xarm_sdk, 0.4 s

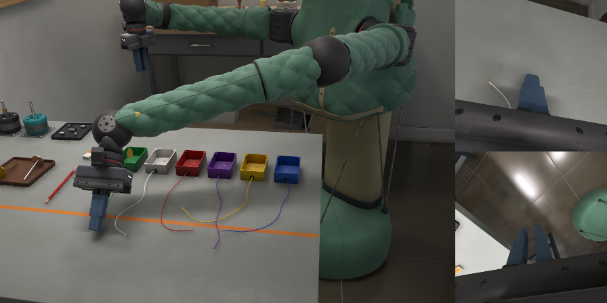R 703 -315 144, 0 0 -100, -98 -18 -1, 12. L 1148 272 27, 52 43 -74, 64 -77 0, 0. Camera 1377 1035 569, -54 -71 -46, -78 62 -4
right.set_servo_cartesian([703.1, -314.8, 144.5, -179.7, 0.2, -79.6])
right.set_gripper_position(93)
left.set_servo_cartesian([1147.6, 272.4, 26.7, 179.9, -42.5, 39.8])
left.set_gripper_position(0)

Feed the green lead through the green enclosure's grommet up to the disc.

right.set_servo_cartesian([703.8, -313.8, 144.3, -179.7, 0.1, -79.5])
left.set_servo_cartesian([1163.3, 294.5, 25.4, 180.1, -43.2, 39.8])
